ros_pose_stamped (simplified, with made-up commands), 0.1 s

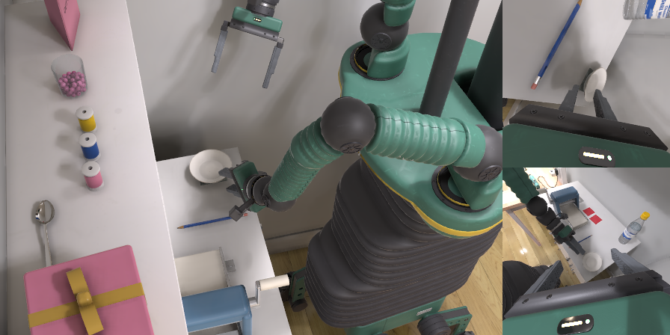R 397 -234 291, 48 46 -75, 84 -50 22, 110. L 469 -130 54, 21 -74 -64, 19 -61 77, 36. Camera 747 799 1350, -21 -58 -79, -94 34 0
right_pose: {position: {x: 0.3974, y: -0.2344, z: 0.2913}, orientation: {x: -0.795, y: -0.493, z: -0.345, w: 0.074}}
right_gripper: {position: 0.1100}
left_pose: {position: {x: 0.4690, y: -0.1296, z: 0.0537}, orientation: {x: 0.896, y: 0.132, z: 0.053, w: 0.421}}
left_gripper: {position: 0.0356}

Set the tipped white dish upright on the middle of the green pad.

right_pose: {position: {x: 0.3970, y: -0.2343, z: 0.2916}, orientation: {x: -0.795, y: -0.494, z: -0.346, w: 0.073}}
left_pose: {position: {x: 0.4625, y: -0.1069, z: 0.0910}, orientation: {x: 0.895, y: 0.130, z: 0.049, w: 0.424}}
left_gripper: {position: 0.0693}
